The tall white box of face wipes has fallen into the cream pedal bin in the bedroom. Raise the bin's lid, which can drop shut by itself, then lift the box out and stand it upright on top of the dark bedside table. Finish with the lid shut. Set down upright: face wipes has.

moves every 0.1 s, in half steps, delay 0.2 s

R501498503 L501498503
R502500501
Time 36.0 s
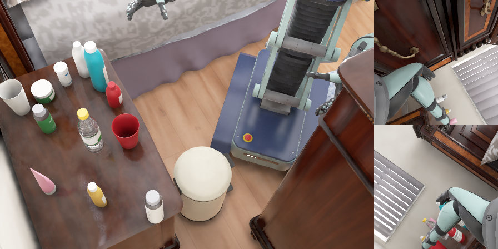C561 R472760497493493400401490508096t515488623i521606624m504606625r487607622e559771601 L601757420402489481482494598096t515512623i521394624m504394625r487393622e695794510

R505504493502498501500
R509510482504496501500
R514516467508494503500
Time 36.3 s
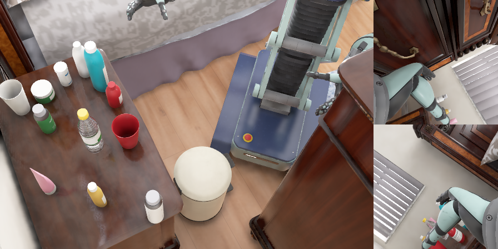C561 R472760497493493400401490508096t515488623i521606624m504606625r487607622e559772601 L601757420402489481482493598096t515512623i521394624m504394625r487393622e695794510

R520522452509492503500
R527528438513490505500
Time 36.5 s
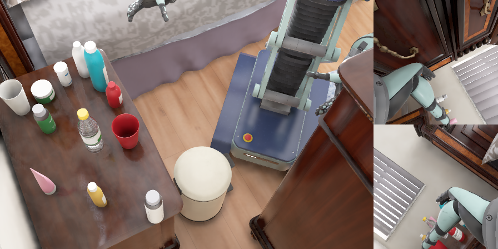C561 R474763493495496400401489505096t515488623i521606624m504606625r487607622e558772600 L601757420402489481482494598096t515512623i521394624m504394625r487393622e695794510

R536532426517488506500
R545534419517484511500
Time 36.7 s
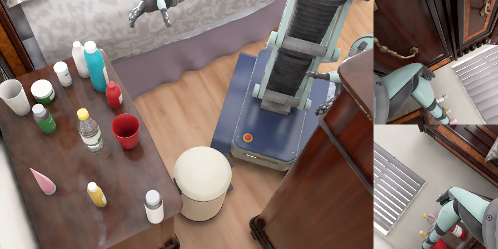C561 R475765488498499400401488502096t515488623i521606624m504606625r487607622e555774598 L601757420402489481482494598096t515512623i521394624m504394625r487393622e695794510

R554538413520482514500e441516459
R561542410523482517500e433512456
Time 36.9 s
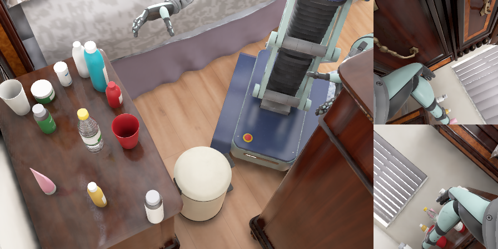C561 R481769478504506400401484495096t515488623i521606624m504606625r487607622e552775595 L601757420402489481482493598096t515512623i521394624m504394625r487393622e695794510

R569542411525480520500e430510453
R574540415525480524500e431510451
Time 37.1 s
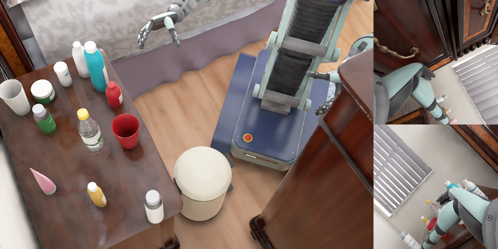C561 R487774468509515402403479488096t515488623i521606624m504606625r487607622e547776592 L601757420402489481482494598096t515512623i521394624m504394625r487393622e695794510

R579540418526478529500e428506448
R581540425526478533500e427500445
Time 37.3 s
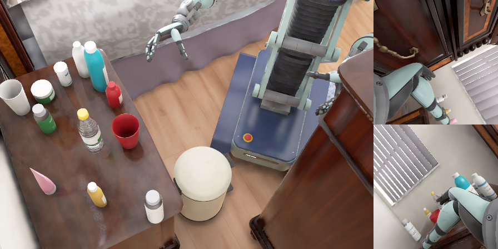C561 R493778461514522403405474481096t515488623i521606624m504606625r487607622e542777588 L601757420402489481482493598096t515512623i521394624m504394625r487393622e695794510

R582540434525478537500e425496442
R580540444523478541500e425492442
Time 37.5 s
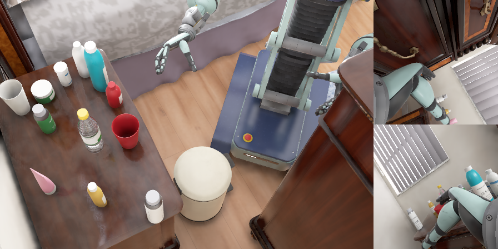C561 R501783453517532407410466471096t515488623i521606624m504606625r487607622e536777584 L601757420402489481482493598096t515512623i521394624m504394625r487393622e695794510

R578538456520480544500e427490443
R570536466517480545500e431486445
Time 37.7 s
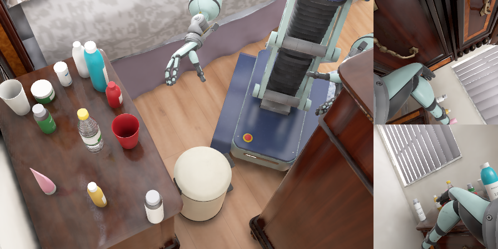C561 R510787446519543412418457462096t515488623i521606624m504606625r487607622e530777580 L601757420402489481482494598096t515512623i521394624m504394625r487393622e695794510

R567534476517480547500e433482445
R557532485515482546500e438480447
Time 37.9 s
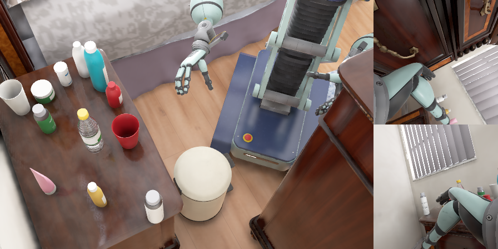C561 R519793441516553417432445452096t515488623i521606624m504606625r487607622e524775576 L601757420402489481482493598096t515512623i521394624m504394625r487393622e695794510

R549530495511484545500e443480451
R542528501507484543500e451480454
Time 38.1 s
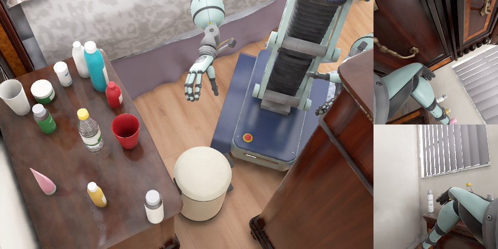C561 R524796439513559420442439446096t515488623i521606624m504606625r487607622e519773573 L601757420402489481482493598096t515512623i521394624m504394625r487393622e695794510

R534526506506484541500e456480458
R526522510504486536500e463480463
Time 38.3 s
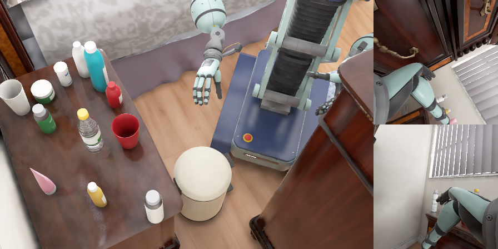C561 R528799438507563423455433441096t515488623i521606624m504606625r487607622e514771570 L601757420402489481482493598096t515512623i521394624m504394625r487393622e695794510

R521518512503488533500e469484467
R517514513502490529500e477488470
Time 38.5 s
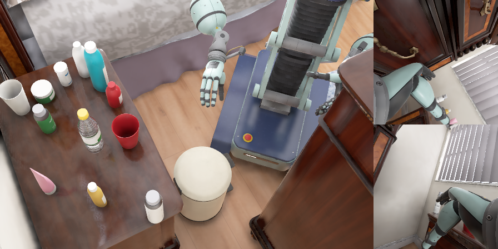C561 R532802439501566424471428437096t515488623i521606624m504606625r487607622e510768567 L601757420402489481482493598096t515512623i521394624m504394625r487393622e695794510

R512514513502490524500e482490474
R508510512501492520500e487494478
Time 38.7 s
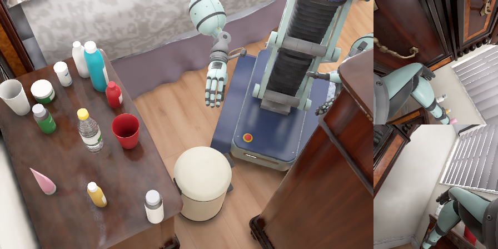C561 R533803440497566425479426436096t515488623i521606624m504606625r487607622e507766565 L601757420402489481482494598096t515512623i521394624m504394625r487393622e695794510

R507506511501494513500e490498481
R505504508501496509500e495502483
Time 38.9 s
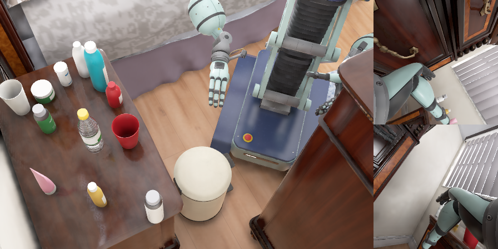C561 R534805441493566425489425435096t515488623i521606624m504606625r487607622e505764564 L601757420402489481482493598096t515512623i521394624m504394625r487393622e695794510

Re499506485
hold
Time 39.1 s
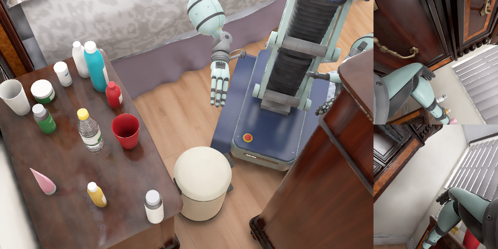C561 R535806442493566425492425434096t515488623i521606624m504606625r487607622e504764564 L601757420402489481482493598096t515512623i521394624m504394625r487393622e695794510

hold
hold
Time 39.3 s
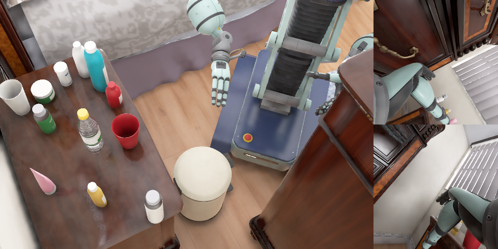C561 R535806442492566425493425435096t515488623i521606624m504606625r487607622e504763564 L601757420402489481482493598096t515512623i521394624m504394625r487393622e695794510

hold
hold
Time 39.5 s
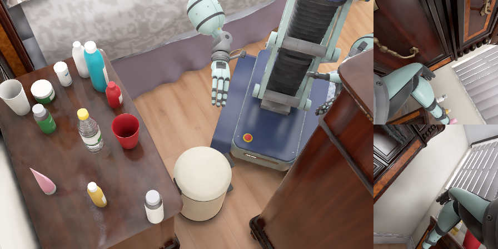C561 R535806442492566425493425435096t515488623i521606624m504606625r487607622e504763564 L601757420402489481482493598096t515512623i521394624m504394625r487393622e695794510

R500498504
R500498506
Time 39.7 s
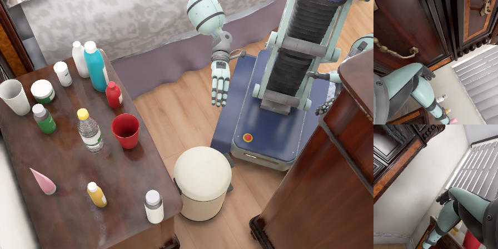C561 R535806442492566425493425434096t515488623i521606624m504606625r487607622e504763564 L601757420402489481482494598096t515512623i521394624m504394625r487393622e695794510

hold
hold
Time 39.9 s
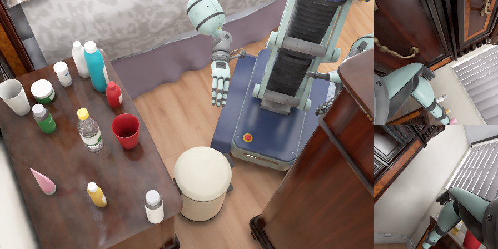C561 R535806442492566425493425434096t515488623i521606624m504606625r487607622e504763564 L601757420402489481482493598096t515512623i521394624m504394625r487393622e695794510

R502500501
R511510498t500503501i500497501m500496500r500496500
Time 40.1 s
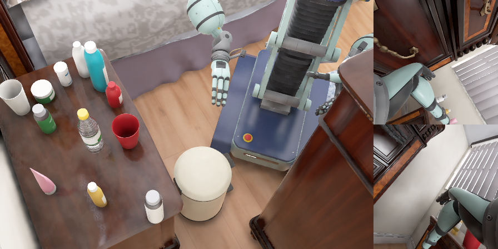C561 R535806442492566425493425434096t515488623i521606624m504606625r487607622e504763564 L601757420402489481482494598096t515512623i521394624m504394625r487393622e695794510

R523522496t500507501i500493501m500493500r500493500
R538538490t500510501i500490501m500490500r500490500
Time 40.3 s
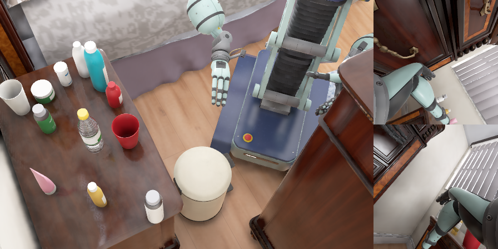C561 R535806442492566425493425434096t515488623i521605624m504605625r487606622e505764564 L601757420402489481482493598096t515512623i521394624m504394625r487393622e695794510

R552552487t500511500i500490500m500489500r500490500
R562560482t500510500i500490500m500489500r500490500
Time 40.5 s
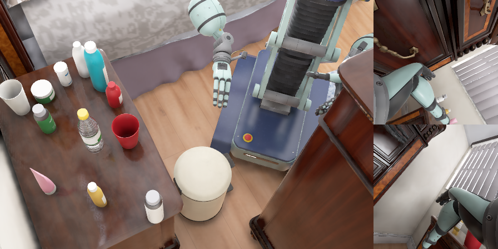C561 R538809441492566425493425435092t515493624i521600626m504601625r488601622e508768563 L601757420402489481482493598096t515512623i521394624m504394625r487393622e695794510

R566566482t500510500i500490500m500489500r500490500
R563564481t500506500i500495500m500495500r500495500e560554454
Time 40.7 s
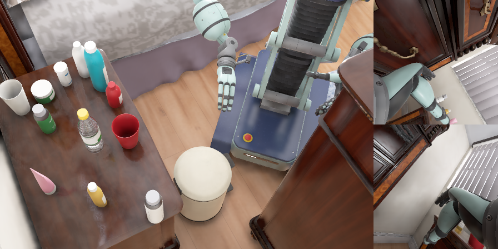C561 R543815440492566425493425435078t515500624i521593625m504594625r488594622e514774561 L601757420402489481482493598096t515512623i521394624m504394625r487393622e695794510

R557558485t500505500i500496500m500496500r500495500e553544454
R545544489t500508500i500497500e542532460
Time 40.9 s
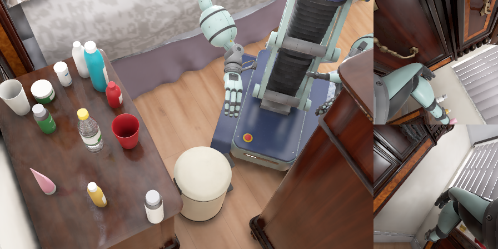C561 R552824437492566425493425435064t515507624i521586626m504586625r488587622e520780557 L601757420402489481482493598096t515512623i521394624m504394625r487393622e695794510

R533530493500500500500t500501500i500499500m500499500r500499500
R516514497t500504500i500497500m500498500r500499500
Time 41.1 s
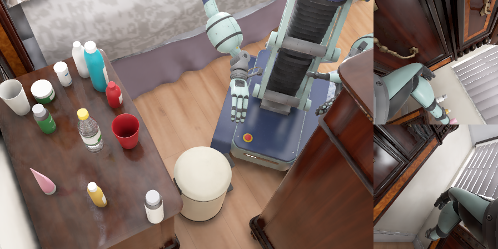C561 R557829435492566425493425435060t515510624i521585626m504585625r488585622e525783554 L601757420402489481482493598096t515512623i521394624m504394625r487393622e695794510

Rt500497500i500501500m500499500
Rt500498500
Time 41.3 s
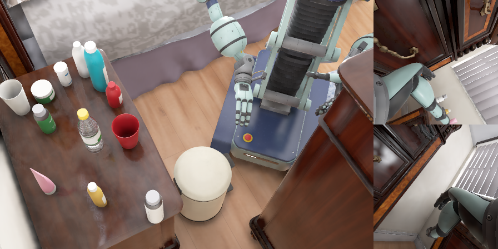C561 R558830434492566425493424435058t515511624i521584626m504585625r488585622e527784553 L601757420402489481482493598096t515512623i521394624m504394625r487393622e695794510

Ri500501500
hold
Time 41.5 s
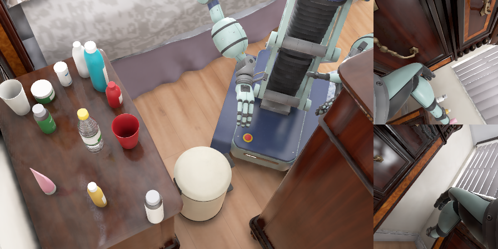C561 R559831435492566425493425435059t515510624i521584626m504584625r488585622e527784553 L601757420402489481482493598096t515512623i521394624m504394625r487393622e695794510

R499506502e503512486 L501506503e494510481
R499518502e503524486 L501520503e494524481
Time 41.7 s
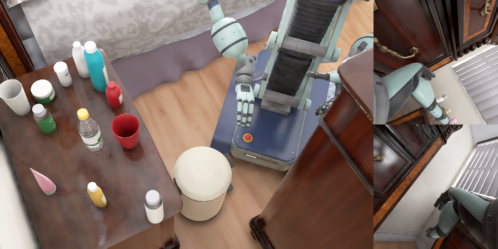C561 R559831435492566425493425435060t515510624i521584626m504584625r488585622e527784553 L601757420402489481482493598096t515512623i521394624m504394625r487393622e695794510

R501534503e503540486 L501536503e494538481
R501546503e506548485 L499546502e494546483
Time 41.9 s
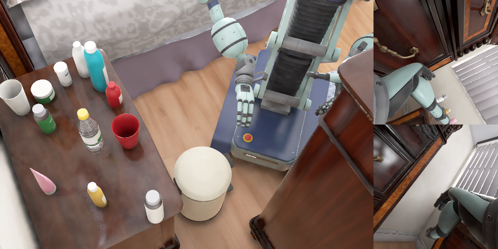C561 R558833435492566425493425435060t515509624i521584626m504584625r488585622e527786553 L601759420402489481482494598096t515512623i521394624m504394625r487393622e695795510

R500554500e506552483 L499552502e495548485
R500550500e506550485 L501550503e495546483
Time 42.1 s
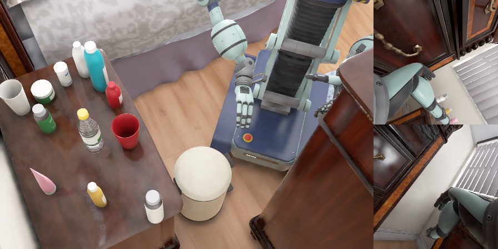C561 R559838435492566425493425435060t515509624i521584626m504584625r488585622e527791553 L601764420402489481482494598096t515512623i521394624m504394625r487393622e695800510

R499544502e503548486 L501546503e495546483
R501538503e502546488 L501540503e494544481
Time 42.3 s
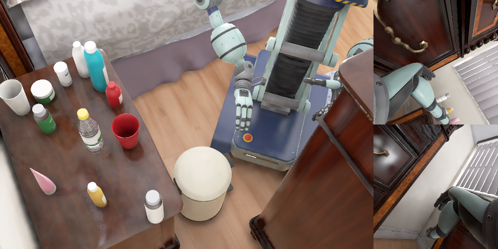C561 R558842434492566425493425435060t515509624i521584626m504584625r488585622e527795552 L600768420402489481482494598096t515512623i521394624m504394625r487393622e695804511

R499538502e502546488 L500538504e494544481
R501540503e502546488 L501540503e494546481
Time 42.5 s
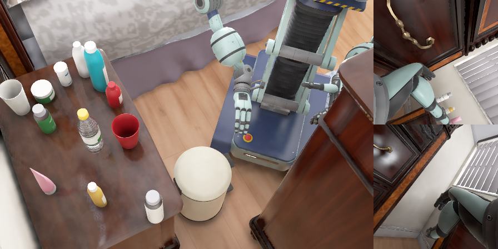C561 R558847434492566425493425435060t515509624i521584626m504584625r488585622e527800553 L601773420402489481482493598096t515512623i521394624m504394625r487393622e695809510

R501542503e502546488 L499542502e494546481
R499540502e502546488 L499540502e494544481
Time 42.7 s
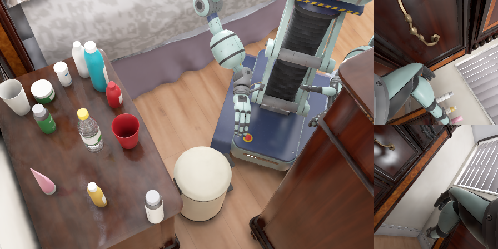C561 R558851434492566425493425435060t515509624i521584626m504584625r488585622e527804553 L601777420402489481482494598096t515512623i521394624m504394625r487393622e695813510

R499538502e502546488 L501538503e494544483
R499534502e502546490 L501534503e494544481
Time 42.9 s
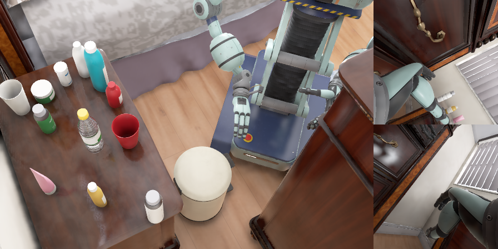C561 R559855435492566425493425435060t515509624i521584626m504584625r488585622e527809552 L600782420402489481482493598096t515512623i521394624m504394625r487393622e695818510

R501526503e501542492 L501526503e493542478
R499514502e501526492 L501514503e493528478
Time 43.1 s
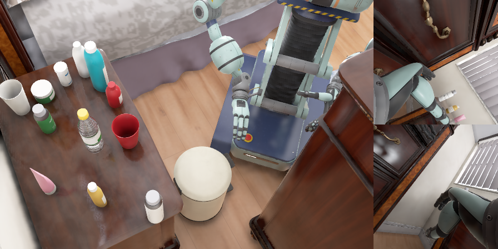C561 R558860435492566425493425435060t515509624i521584626m504584625r488585622e527813553 L601786420402489481482493598096t515512623i521394624m504394625r487393622e695822510

Le494510483
hold
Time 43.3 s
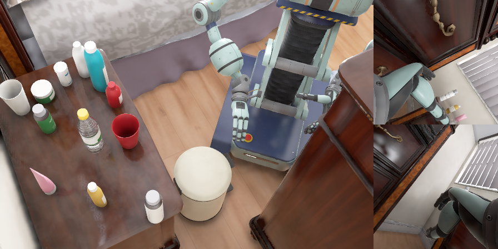C561 R558862435492566425493425435060t515509624i521584626m504584625r488585622e527816553 L601788420402489481482493598096t515512623i521394624m504394625r487393622e695826509

hold
hold
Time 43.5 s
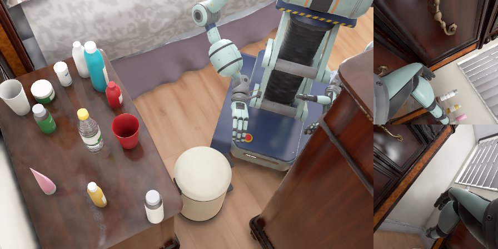C561 R558862435492566425493425435060t515509624i521584626m504584625r488585622e526816553 L601788420402489481482494598096t515512623i521394624m504394625r487393622e695826509

L500502506506506500500
L498502510513512499500
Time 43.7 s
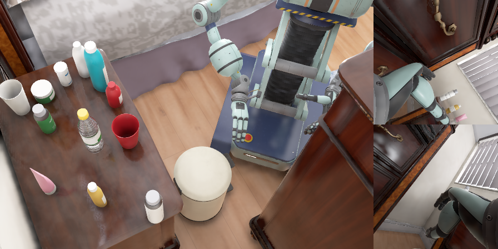C561 R558862435492566425493425435060t515509624i521584626m504584625r488585622e526816553 L601788420402489481482493598096t515512623i521394624m504394625r487393622e695825510

L500504513518518498500
L500504513520520499500
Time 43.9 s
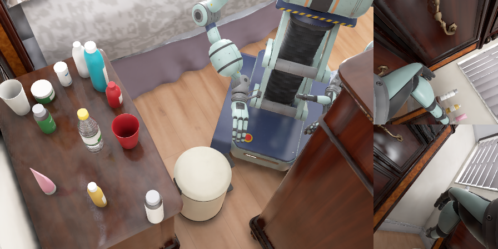C561 R558862435492566425493425435060t515509624i521584626m504584625r488585622e527816553 L600788420402490484485491598096t515512623i521394624m504394625r487393622e697825507

L500504511520518499500
L501502509515512499500
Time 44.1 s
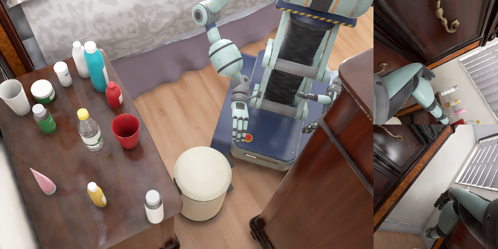C561 R558862435492566425493425435060t515509624i521584626m504584625r488585622e527816553 L600789422401492491493482598096t515512623i521394624m504394625r487393622e702823502

L502500507509508499500
L500500504
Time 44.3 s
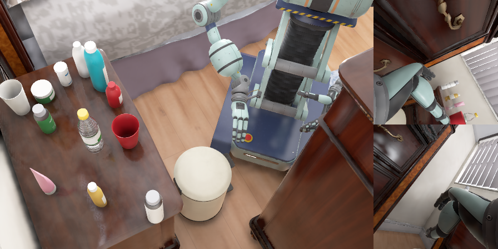C561 R558862435492566425493425435060t515509624i521584626m504584625r488585622e527816553 L600789423400492495497477597096t515512623i521394624m504394625r487393622e705822499

hold
hold
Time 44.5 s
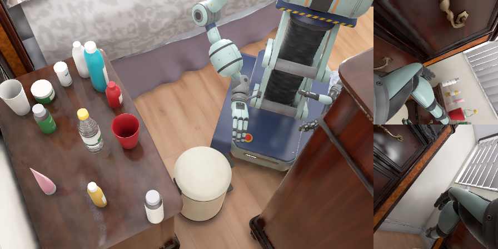C561 R558862435492566425493425435060t515509624i521584626m504584625r488585622e527816553 L600789423400493497499475597096t515512623i521394624m504394625r487393622e706822497

hold
hold
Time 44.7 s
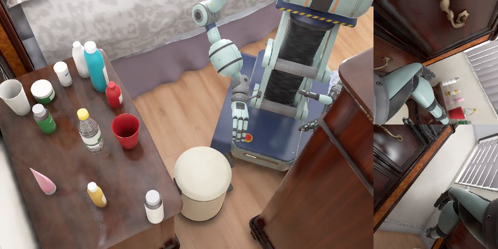C561 R558862435492566425493425435060t515509624i521584626m504584625r488585622e527816553 L600789423400493497499475597096t515512623i521394624m504394625r487393622e706822497

L500496504
hold
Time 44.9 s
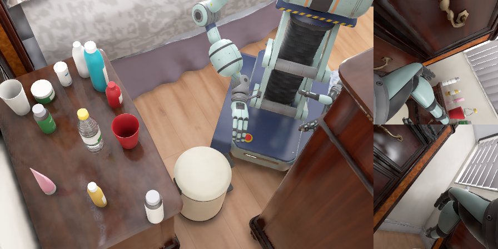C561 R558862435492566425493425435060t515509624i521584626m504584625r488585622e527816553 L600789423400493497499475597096t515512623i521394624m504394625r487393622e706822497

hold
hold
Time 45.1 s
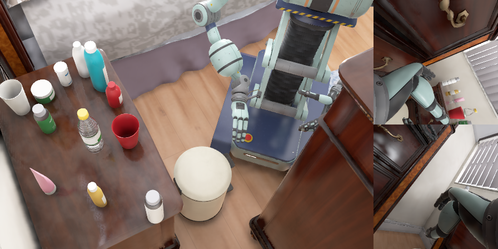C561 R558862435492566425493425435060t515509624i521584626m504584625r488585622e527816553 L600789423400493497499475597096t515512623i521394624m504394625r487393622e706822497

R502502501 L501502503
R502508501e504514489 L499510502e497508484
